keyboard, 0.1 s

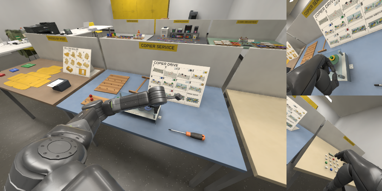R 567 375 -17, 24 91 35, 51 -42 75, 96, tips 15 -12 123, 21 106 124, 4 106 125, -13 107 122, -28 104 102. L 57 478 435, 0 100 -2, 8 -2 -100, 0, tips 17 -35 106, 19 -54 108, 7 -44 67, -10 -41 60, -22 -40 54. Base. Head 37 38. Camera 597, -2 64 77, 100 2 0

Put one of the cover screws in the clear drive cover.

L> a1
